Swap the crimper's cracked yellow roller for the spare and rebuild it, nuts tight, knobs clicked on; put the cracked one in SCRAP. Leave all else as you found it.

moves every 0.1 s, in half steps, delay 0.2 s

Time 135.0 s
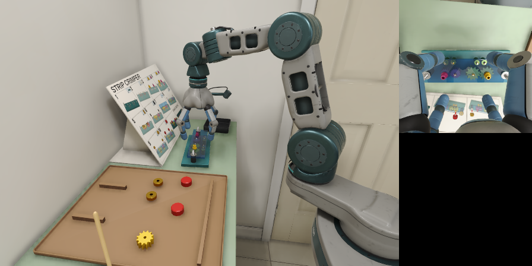C526 R499585433500600500424500435106t500437658i562500657m500562657r438500658e554506389

R500504500
R501512498
R501522498
R501532498
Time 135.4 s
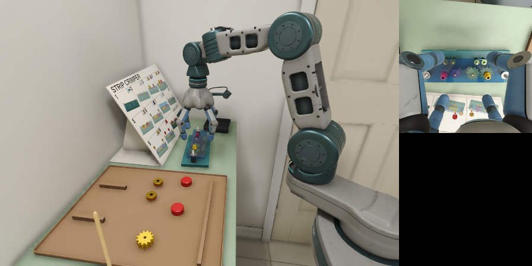C526 R498585433500600500424500435106t500437658i562500657m500562657r438500658e554505389

R502536501
R502534501
R500524500
R500514500t500505500i494500500m500494500r506500500
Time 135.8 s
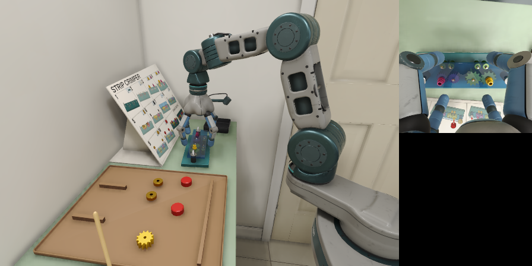C526 R499592433500600500424500435106t500437658i562500657m500562657r438500658e552506390

R500508500t500511500i488500500m500488500r512500500
Rt500511500i488500500m500488500
Ri494500500m500494500r506500500
Rt500502499i496500499m500495499r505500499
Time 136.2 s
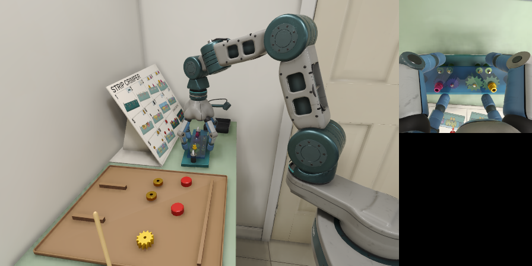C526 R499595432500600500424500435091t500445658i555500657m500555657r445500658e552506390

Rt500505499i490500499m500489499r511500498
Rt500509498i485500497m500483497r516500497
Rm500484497
hold
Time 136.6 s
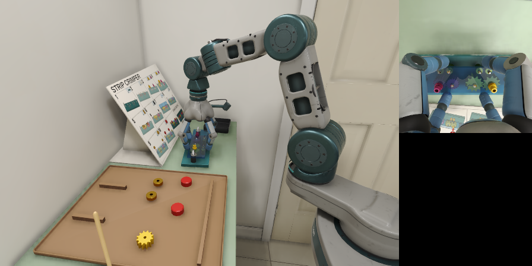C526 R499596432500600500424500435085t500448657i551500657m500552657r448500657e552506390

Ri487500498
R500498500
R500494500
R500486500
R500476500
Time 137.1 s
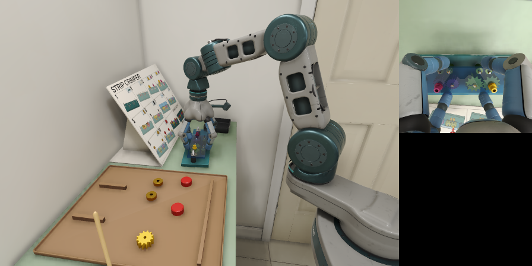C526 R499595432500600500424500435083t500449657i551500657m500551657r449500657e552506390

R500468500
R501462498
R500462493
R497466482
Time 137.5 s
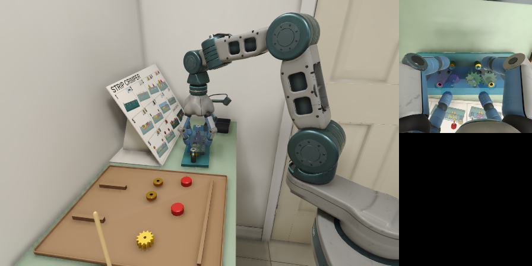C526 R499589432500600500424500435083t500449657i551500657m500551657r449500657e553506389

R492474463500502500500
R488484436
R485492413500502500500
R482496400500502500500
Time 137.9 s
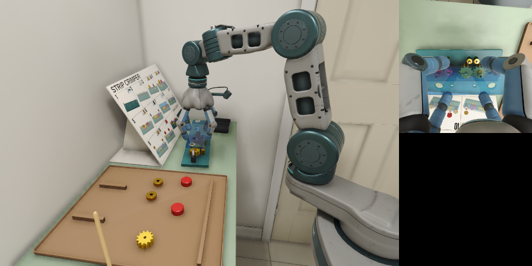C526 R498584427500600500424500436083t500449657i551500657m500551657r449500657e555504386

R480498394500504500500
R482500392
R482502392498504499500
R483508393e504496467
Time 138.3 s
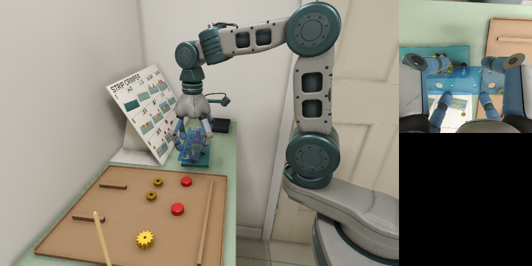C526 R493583403500600501422500438083t500449657i551500657m500551657r449500657e558502373

R482518395498502499500
R482528400500502500500
R483540412500502500500
R490546433497502501500
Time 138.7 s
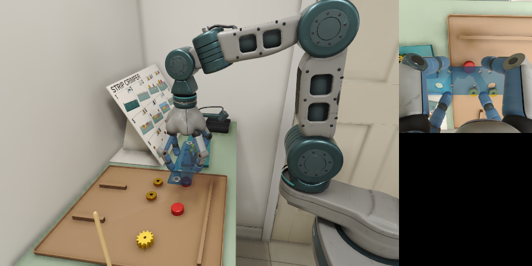C526 R490587380500600501420501439083t500449657i551500657m500551657r449500657e557501365

R495548459497502501500
R496544479
R498532492
R501518498
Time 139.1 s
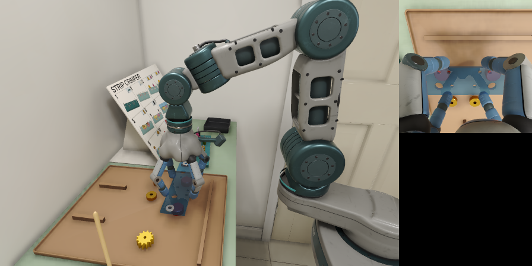C526 R488597370500600500420500441083t500449657i551500657m500551657r449500657e553501362

R500508500t500504500i493500499m500493499r507500499
R499504502t500501500i499500500m500501500r499500500
Rt500498500i502500500m500502500r498500500
Rt500496500i504500500m500504500r496500500
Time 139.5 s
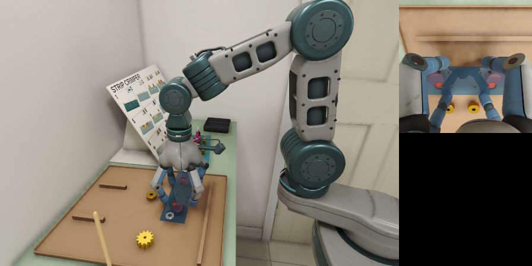C526 R488599370500600500420500440084t500449657i551500657m500552657r449500657e552502362

R500502500t500489500i511500500m500510500r490500500
Rt500488500i512500500m500511500r488500500
Rt500493500i508500500m500507500r492500500
Ri503500500r498500500
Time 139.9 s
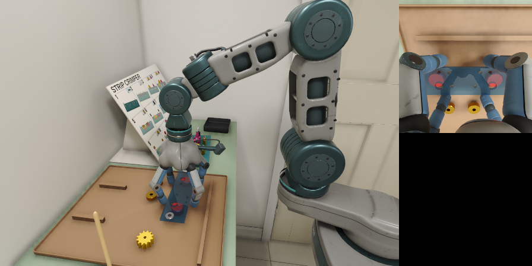C526 R488600370500600500420500440103t500439657i560500657m500560657r440500658e552502363

R500496500t500501500
R500488500
R500478500
R500468500
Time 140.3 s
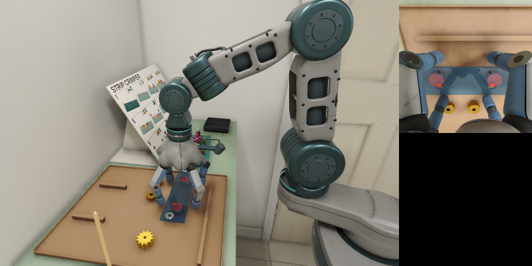C526 R488599370500600500420500440107t500437657i563500657m500563657r437500658e552502362

R500470500
R500478500
R500486500
hold
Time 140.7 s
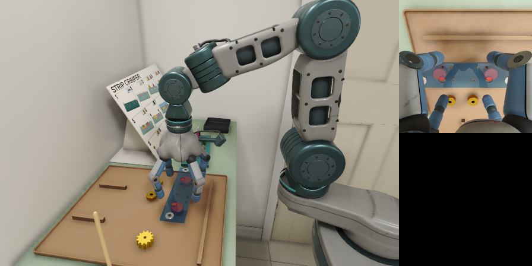C526 R488593370500600500420500440107t500437657i563500657m500563657r437500658e554501362

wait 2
Ri501500501r499500500
Rt500494502i512500501m500506502r490500500
Rt500483502i529500498m500517502r465500496
Rt500479502i548500489m500525501r451500489
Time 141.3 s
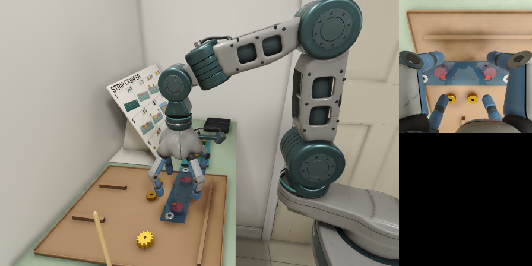C526 R488592370500600500420500440107t500437657i564500658m500563657r437500658e555501362

Rt500480500i546500483m500524499r453500483
Rt500485498i532500483m500516498
Ri517500488
Ri509500493r492500494
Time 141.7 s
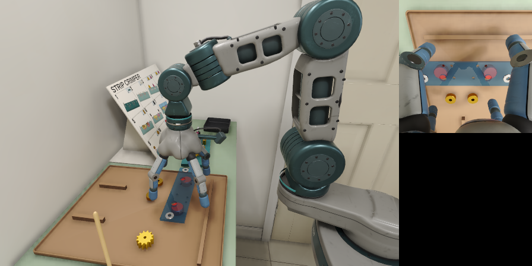C526 R488592370500600500420500440157t500413659i612500648m500589659r388500647e555501362

Ri504500497r495500496
R500498504t500508500m500492500
R500492512t500512500m500488500
R504482528500502500500t500511500m500489500
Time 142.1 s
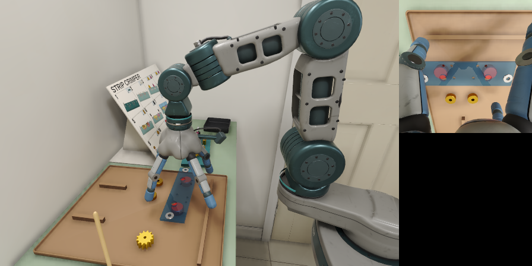C526 R488592370500600500420500440160t500407658i624500638m500593658r377500639e555501362

R507470554500506500500t500510499m500490499
R510462579500508500500t500511499i500500499m500490499
R513466597500510500500t500511500m500489500
R516476608500510500500t500512500m500488500
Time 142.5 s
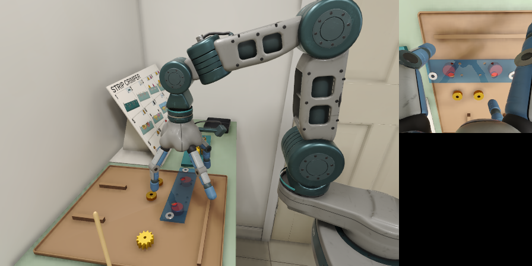C526 R489587378500600500418500443138t500422658i624500639m500579658r376500638e557501365

R515488613501512498500t500512500m500488500
R515496613501512498500t500512500i501500500m500488500
R515500613500510500500t500512500m500488500
R516500611502510501500t500512500m500488500
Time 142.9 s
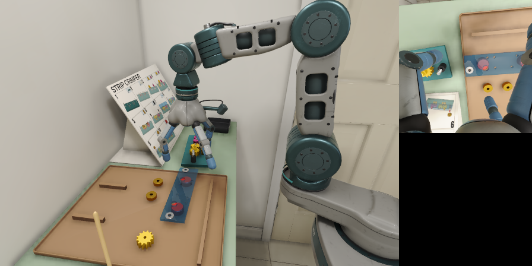C526 R492583398500600500415500448113t500436657i623500638m500567658r376500638e557502371

R515502598502510501500t500512500m500488500
R510506579502508501500t500512500m500488500
R506512551502506501500t500512500m500488500
R503512525t500512500m500488500
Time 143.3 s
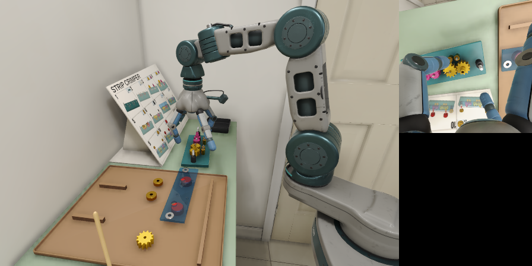C526 R495583423500600500411500455080t500452658i624500638m500552658r376500638e553504384

R501506510t500510500m500487500
Rt500505500m500489500
R500500500t500503500m500494500
Rt500502499m500498499
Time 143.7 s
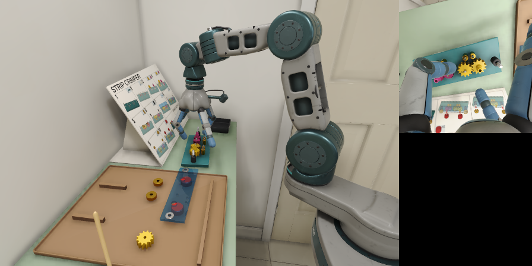C526 R496585429500600500410500457052t500466658i624500638m500537658r376500638e552505386

Rt500506499i498500502m500494498r501500501
Rt500501500i499500500m500498500r500500499
R500502500r500500499
R500506500i501500499r499500499
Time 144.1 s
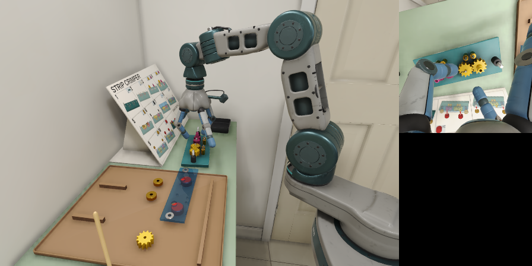C526 R496585428500600500410500457044t500469657i624500638m500532657r376500638e552505386

R500514500
R501528498t500499500
R501540498
R500544500
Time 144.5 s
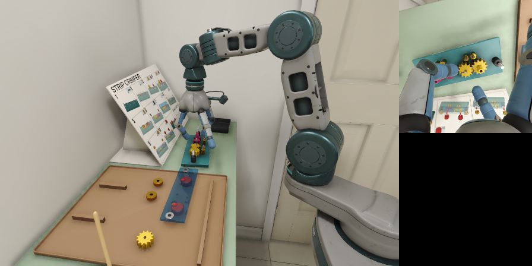C526 R496587428500600500410500457043t500469657i624500638m500531658r375500638e552505386

R502538501
R502526501500502500500
R500516500t500508500m500492500
R500508500500500500500t500502499m500497499r501500501
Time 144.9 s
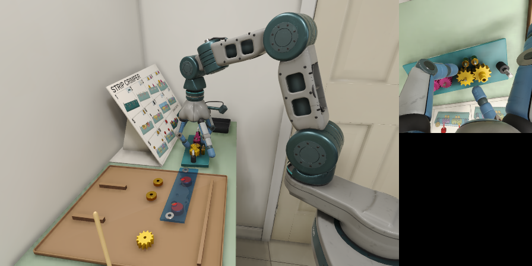C526 R496596428500600500410500457044t500468657i624500638m500531658r376500638e550506388

R500502500500498500500t500501500m500498500
Rt500504500m500495500
Rt500504500m500496500
Rt500504500m500495500
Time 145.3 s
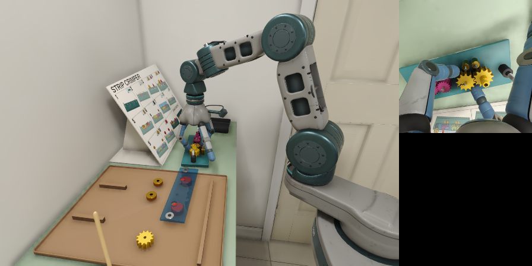C526 R496597428500600500410500457037t500472657i624500638m500527657r376500638e550506388

Rt500501500m500498499
Rt500504498i498500502m500492497r502500501
Rt500508496i493500506m500487494r505500505
Rt500510496m500484493r507500506
R500496500i493500506m500484493r507500505
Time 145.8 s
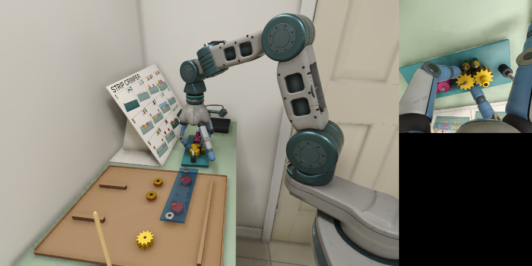C526 R496597428500600500410500457030t500475657i623500639m500525658r378500639e550506388

R500490500i493500505r507500505
R500480500i493500505r507500505
R500470500i493500505r507500505
R500462500i493500505r507500505
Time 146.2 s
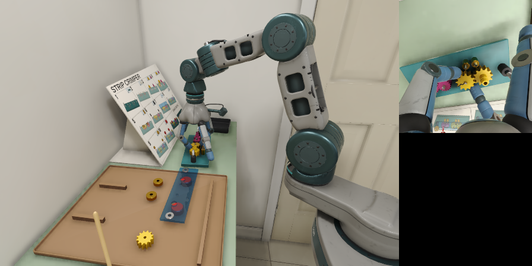C526 R496596428500600500410500457029t500476657i615500646m500524657r386500646e550506388

R502456501i493500505r507500504
R506460513500498500500i494500504r507500504
R513470529500494500500i497500502r507500504
R521484553500488500500i500500499r507500504
